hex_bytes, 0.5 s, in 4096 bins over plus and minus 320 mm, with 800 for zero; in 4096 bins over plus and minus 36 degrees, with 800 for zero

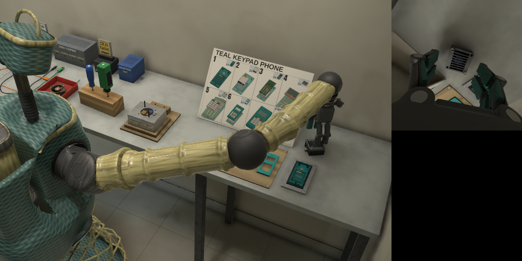R 477 1108 1271, 0 100 0, 11 0 -99, 81. Base. Camera 1192, 1 65 76, 100 -1 0

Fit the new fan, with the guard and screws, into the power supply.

81282B87680D7E681F47C801800803
